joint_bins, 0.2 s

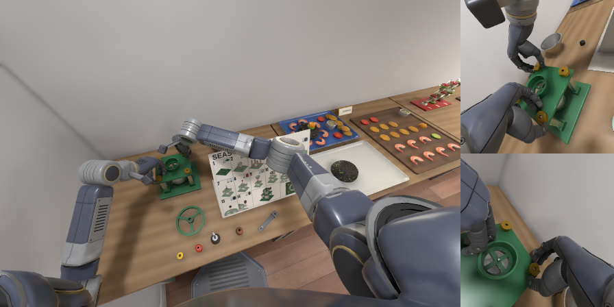R joints -2 66 -75 61 43 -59 33, 577 125 135, 0 0 -100, 84 54 0, 30, tips 16 24 125, 23 70 126, 6 69 126, -10 40 66, -21 39 59. L joints 69 31 -70 109 39 -80 -10, 465 226 136, 0 1 -100, -91 42 0, 31, tips 15 -24 125, 24 -70 125, 6 -70 126, -10 -40 66, -21 -39 60. Torso joints 696. Base. Camera 108 -11 690, 61 -10 -79, -17 -99 0

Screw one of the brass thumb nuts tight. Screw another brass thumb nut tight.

128 128 128 128 128 128 128 64 127 132 128 128 123 128 128 123 128 128 128 128 128 128 128 128 128 128 128 128 128 128 66 128 124 128 128 132 128 128 133 128 128 128 128 128 128 128 128 128 128 128
